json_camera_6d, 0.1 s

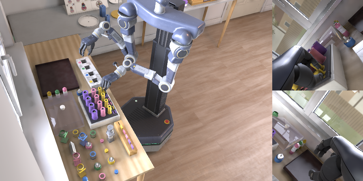R -349 -254 1829, -36 82 44, -61 15 -78, 42, tips 15 18 124, 24 75 126, 6 75 125, -10 40 66, -22 39 60. L -225 -9 1833, -37 88 30, 70 6 71, 3, tips 13 -35 124, 15 -62 126, 6 -45 63, -10 -43 56, -22 -41 52. Base. Camera 1442, 7 -67 -74
{"right": {"position": [-0.349, -0.254, 1.829], "rotation": [0.703, 0.551, -0.449, -0.613, 0.151, -0.775], "gripper": 0.042, "thumb": [0.015, 0.018, 0.124], "index": [0.024, 0.075, 0.126], "middle": [0.006, 0.075, 0.125], "ring": [-0.010, 0.040, 0.066], "little": [-0.022, 0.039, 0.060]}, "left": {"position": [-0.225, -0.009, 1.833], "rotation": [-0.608, -0.475, 0.637, 0.701, 0.057, 0.711], "gripper": 0.003, "thumb": [0.013, -0.035, 0.124], "index": [0.015, -0.062, 0.126], "middle": [0.006, -0.045, 0.063], "ring": [-0.010, -0.043, 0.056], "little": [-0.022, -0.041, 0.052]}, "base": [0.000, 0.000, 0.000]}

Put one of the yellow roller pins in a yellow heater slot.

{"right": {"position": [-0.349, -0.254, 1.829], "rotation": [0.703, 0.552, -0.448, -0.613, 0.151, -0.776], "gripper": 0.042, "thumb": [0.015, 0.018, 0.124], "index": [0.024, 0.075, 0.126], "middle": [0.006, 0.075, 0.125], "ring": [-0.010, 0.040, 0.066], "little": [-0.021, 0.039, 0.060]}, "left": {"position": [-0.225, -0.009, 1.833], "rotation": [-0.607, -0.474, 0.637, 0.701, 0.057, 0.711], "gripper": 0.008, "thumb": [0.016, -0.029, 0.124], "index": [0.015, -0.063, 0.125], "middle": [0.006, -0.044, 0.070], "ring": [-0.010, -0.041, 0.063], "little": [-0.021, -0.039, 0.058]}, "base": [0.000, 0.000, 0.000]}
